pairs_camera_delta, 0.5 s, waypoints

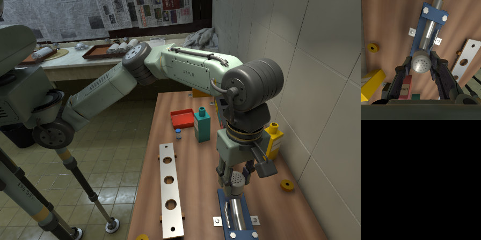R 128 141 442, 7 80 60, -95 23 -20, 41. Camera 482, -8 -80 -60

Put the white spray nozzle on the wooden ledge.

position x=+0 y=+0 z=+0 rotation rx=+0.0 ry=+0.1 rz=+0.0 grip=+10
